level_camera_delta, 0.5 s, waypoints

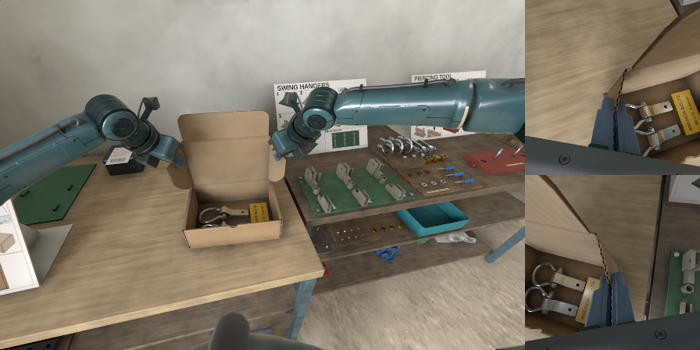R 46 330 490, -30 82 49, 83 -3 56, 2. L -224 331 463, 16 83 54, 94 3 -33, 2. Base. Camera 539, 0 63 78, 100 0 0

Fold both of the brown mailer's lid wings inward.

R489510489503546505498 L517506491506457496498 B500500500
